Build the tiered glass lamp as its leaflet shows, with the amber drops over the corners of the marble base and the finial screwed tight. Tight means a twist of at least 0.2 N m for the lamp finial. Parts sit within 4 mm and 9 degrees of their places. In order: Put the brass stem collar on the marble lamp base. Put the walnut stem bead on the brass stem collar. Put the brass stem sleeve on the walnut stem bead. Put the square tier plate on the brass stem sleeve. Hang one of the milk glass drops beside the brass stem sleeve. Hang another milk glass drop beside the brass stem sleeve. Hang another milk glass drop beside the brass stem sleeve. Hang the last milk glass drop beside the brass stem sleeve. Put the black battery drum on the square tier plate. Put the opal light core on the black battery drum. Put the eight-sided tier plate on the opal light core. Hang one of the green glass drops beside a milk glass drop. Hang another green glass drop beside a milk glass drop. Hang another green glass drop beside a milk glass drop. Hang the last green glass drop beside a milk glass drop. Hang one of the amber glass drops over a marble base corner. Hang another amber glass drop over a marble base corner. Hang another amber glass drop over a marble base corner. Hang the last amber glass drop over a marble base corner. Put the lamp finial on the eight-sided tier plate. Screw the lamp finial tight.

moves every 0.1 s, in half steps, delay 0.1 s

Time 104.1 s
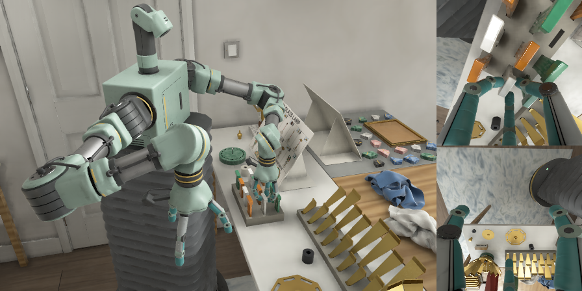C529 R482648414500600500530500595142t500418647i571541647m429541647e415609402 L540715536500600500531500595020t500517647i517490647m485492647e548644605

Lt500497498i492505496m505502497
Lt500493496i486508493m510505494
Lt500490495i484509492m513506493
L498502501t500491496
Li485510492m509501496
Li486510493m508499497
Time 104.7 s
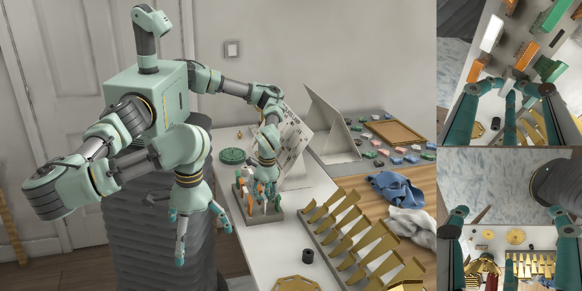C529 R482648414500600500530500595142t500418647i571541647m429541647e415609402 L540715536500600500531500595014t500515645i516490646m488496644e548644605

L499498503
L499478503i486511492m508498497
L499452503
L499414503
L498388501m508498498
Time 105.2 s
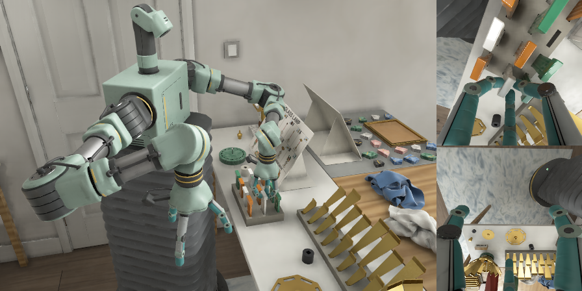C529 R483648414500600500530500595142t500418647i571541647m429541647e415609402 L540706536500600500531500595014t500514645i516491647m489496644e550640605

L500368500498508501500
L499364498499516503500i485512491m508497497
L501380506499522503500
L503404520501524502500i484509492m508503495
L505428553501528502500
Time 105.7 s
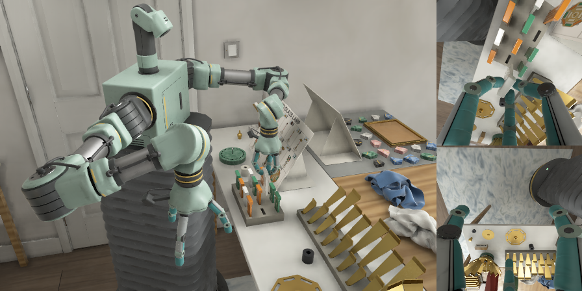C529 R482648414500600500530500595142t500418647i571541647m429541647e415609402 L540682537499600500541501591013t500514645i516491647m489495644e553623606

L509444586501530502500
Re506498499 L509456617499534503500e475446615
L510462633499536503500
L510468640500538504500i486510492m509499497
L510470640502538503500
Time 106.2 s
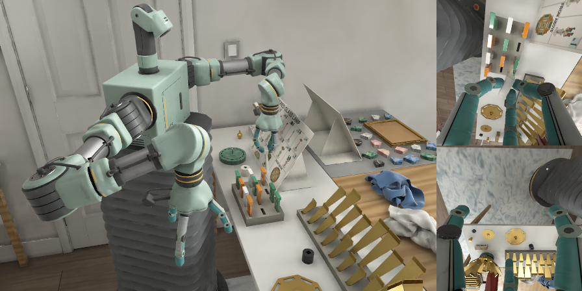C529 R482648414500600500530500595142t500418647i571541647m429541647e415609402 L542671559498600500562502578012t500513644i515490647m489498643e547612630

L510474640502538503500
L510476640502538503500
L508478641502538503500
L509480643502540503500i486511492m509498497
L509480643501540502500
